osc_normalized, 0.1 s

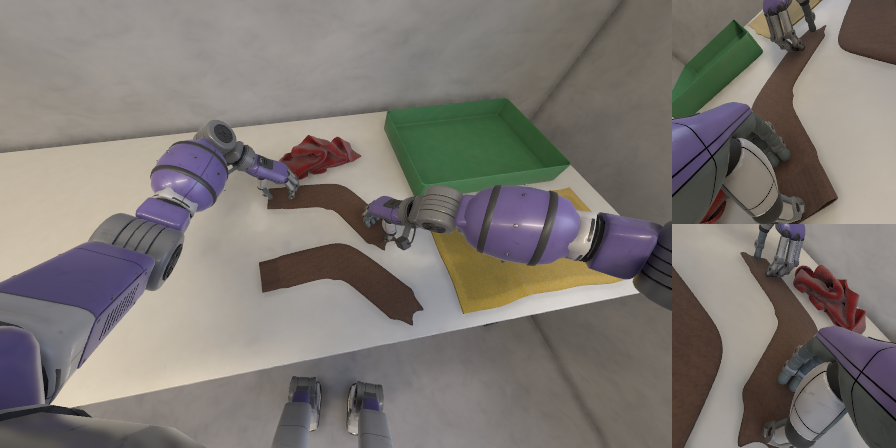R 455 -75 18, 0 0 -100, 72 69 0, 44, tips 15 18 124, 21 76 125, 4 76 125, -13 77 122. L 548 207 20, 4 1 -100, -19 98 0, 43, tips 15 -18 124, 21 -76 126, 4 -76 125, -12 -77 122. Base. Head 5 58. Camera 125 6 564, 53 5 -85, 9 -100 0

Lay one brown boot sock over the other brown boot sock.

[-0.001, -0.002, -0.006, 0.000, 0.000, 0.000, 0.09, 0.000, 0.000, 0.000, 0.000, 0.000, 0.000, 0.000, 0.000, 0.000, 0.000, 0.000, 0.000, 0.003, -0.001, -0.006, 0.000, 0.000, 0.000, 0.09, 0.000, 0.000, 0.000, 0.000, 0.000, 0.000, 0.000, 0.000, 0.000, 0.000, 0.000, 0.000, 0.000, 0.000, 0.000, 0.000, 0.000]
